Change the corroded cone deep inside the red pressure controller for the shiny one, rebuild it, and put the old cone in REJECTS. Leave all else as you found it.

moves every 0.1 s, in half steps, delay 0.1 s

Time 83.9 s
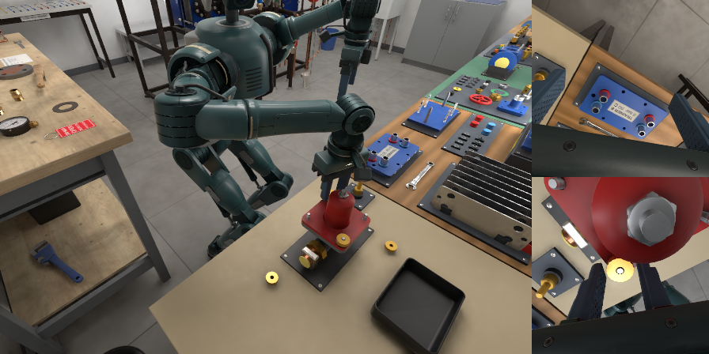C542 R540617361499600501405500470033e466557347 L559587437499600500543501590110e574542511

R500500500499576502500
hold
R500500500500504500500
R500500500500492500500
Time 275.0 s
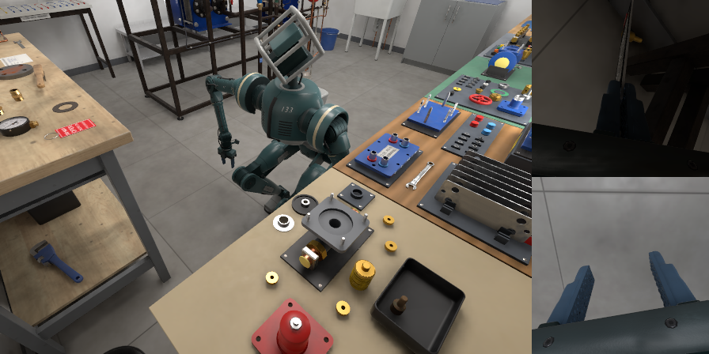C542 R442779583500600500585500447059e433654608 L650797366539573444465455418004e593704438

B504502500
B512507500
B518510500
B517509500
hold
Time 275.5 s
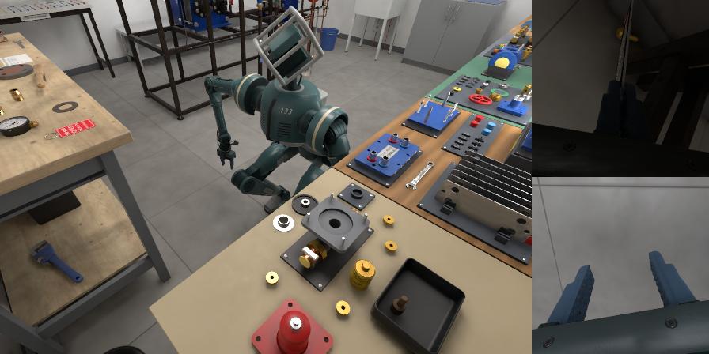C542 R441779578500600500585500447059e431654603 L648797362539573444465455418004e592704434

hold
hold
hold
hold
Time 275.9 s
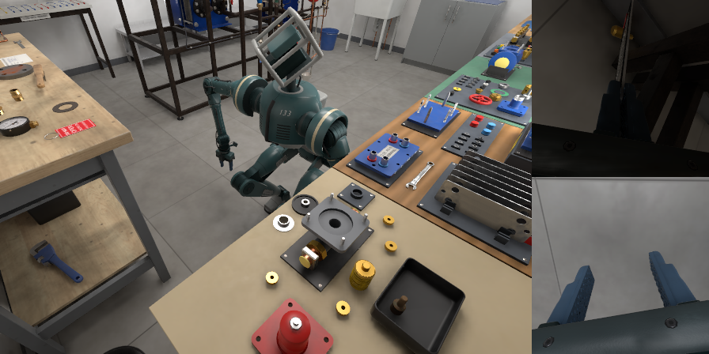C542 R440779576500600500585500447059e430654601 L647797360539573444466455418004e591704431

hold
L497502501502500501500
L496506505503500503500
L493506506503500503500
L496504505
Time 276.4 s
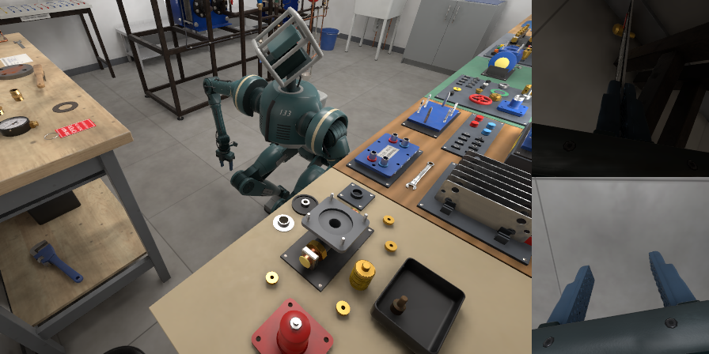C542 R440779576500600500585500447059e430654601 L647798360539574445466456417004e591704431

L493504506502500501500
L493504508502502501500
L492504510
L492502510500502500500
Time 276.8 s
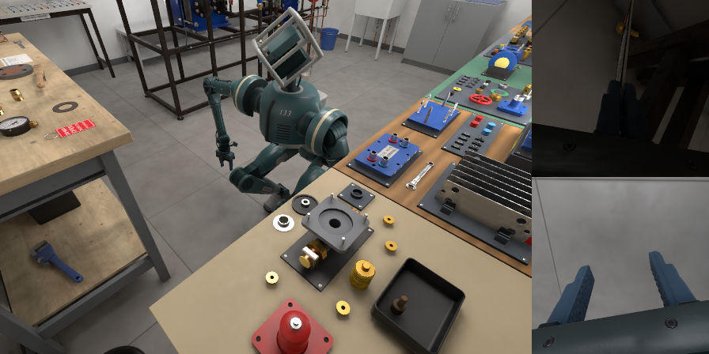C542 R440779576500600500585500447059e430654601 L646799361538575446466456417004e590706433

L490500509
L489502511498504499500
L488502508
L490504509
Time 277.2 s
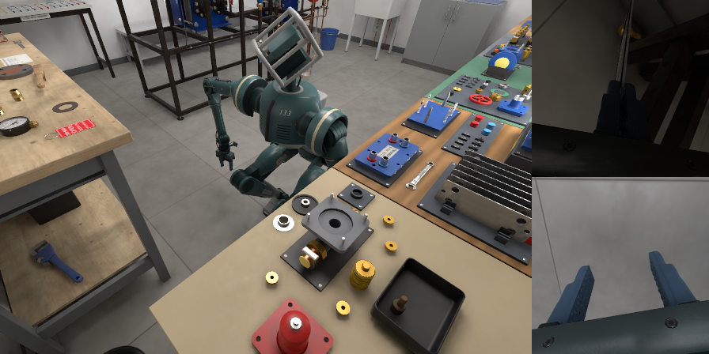C542 R440779576500600500585500447059e430654601 L644799364536575445465456417004e587708437

L489502511500502500500
L490500513500504500500
L491498518498502499500
L493494523497500497500
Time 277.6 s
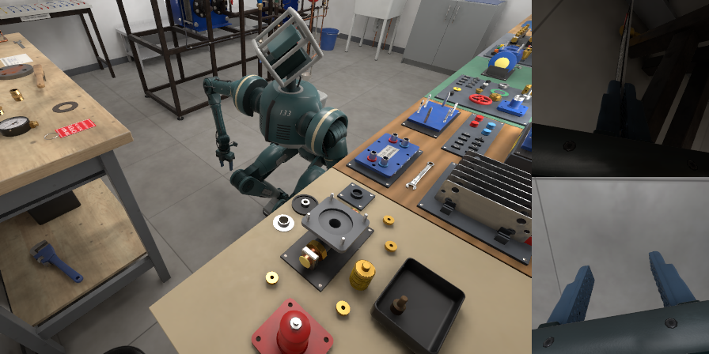C542 R440779576500600500585500447059e430654601 L641800366535575444463456418004e585711441

L500488528495500496500
L509482525494500493500
L509486516495500496500
L504494506
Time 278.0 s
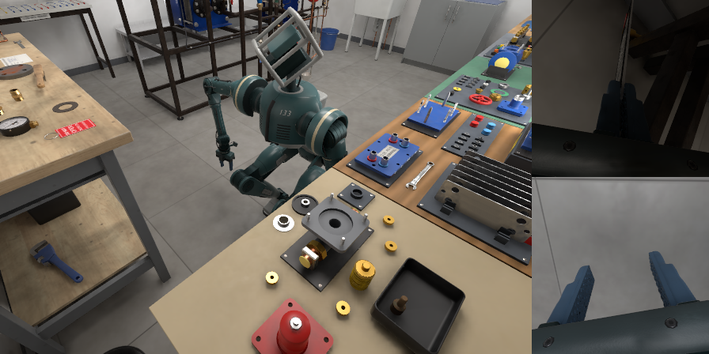C542 R440779576500600500585500447059e430654601 L642798371537572442462455419004e582714449

hold
hold
hold
hold
L506496491501500503500
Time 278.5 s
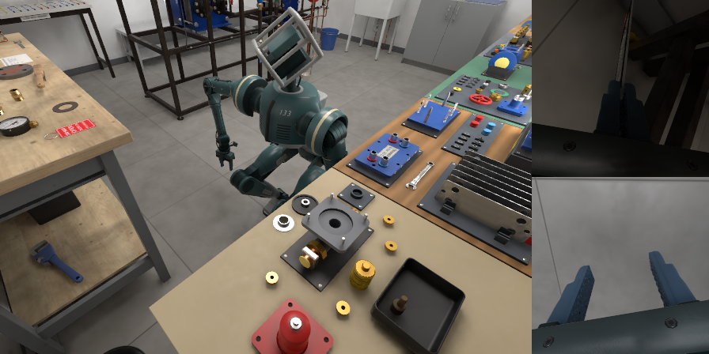C542 R440779576500600500585500447059e430654601 L642797372538572441462455420004e582714450

L511494483502502505500
L513494477504502506500
L512496481504502506500
L510494480503502508500
